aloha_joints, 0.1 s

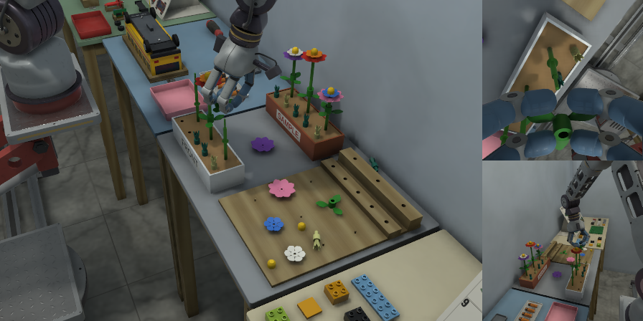R joints 44 28 105 -6 62 105, 603 -345 196, -24 12 -96, -82 -56 14, 7, tips 18 -12 131, 18 11 130, -18 13 131, -18 -13 131. Torso joints 408. Base. Camera 282 -1105 734, 33 69 -64, 90 -43 0
[0.777, 0.484, 1.836, -0.096, 1.087, 1.833, 0.05, 0.018, -0.012, 0.131, 0.018, 0.011, 0.130, -0.018, 0.013, 0.131, -0.018, -0.013, 0.131, 0.408, 0.000, 0.000, 0.000]

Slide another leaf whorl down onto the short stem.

[0.784, 0.484, 1.864, -0.076, 1.072, 1.902, 0.05, 0.018, -0.012, 0.131, 0.018, 0.011, 0.130, -0.018, 0.003, 0.126, -0.018, -0.003, 0.126, 0.408, 0.000, 0.000, 0.000]
